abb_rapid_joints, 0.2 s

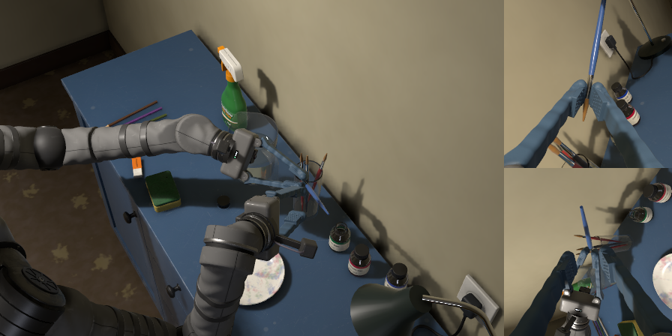R joints 30 17 27 135 158 150 2, 524 -369 1121, 84 18 -52, -42 -40 -81, 30. L joints 51 -4 -52 69 -103 33 78, 623 -296 1038, 29 -95 -9, -68 -14 -72, 5. Camera -57 -838 2131, 45 45 -77, 69 -72 -2
T_ROB_R: MoveAbsJ [30.2,16.9,27.4,135.0,157.7,150.1,1.8], vmax, fine, tool0;
T_ROB_R: g_MoveTo 30.4;
T_ROB_L: MoveAbsJ [50.8,-4.5,-52.1,68.7,-102.8,33.2,78.1], vmax, fine, tool0;
T_ROB_L: g_MoveTo 4.6;

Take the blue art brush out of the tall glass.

T_ROB_R: MoveAbsJ [30.2,16.0,27.4,134.5,157.6,149.3,1.7], vmax, fine, tool0;
T_ROB_L: MoveAbsJ [50.8,-4.5,-52.2,68.7,-102.9,33.3,78.1], vmax, fine, tool0;
T_ROB_L: g_MoveTo 0.0;
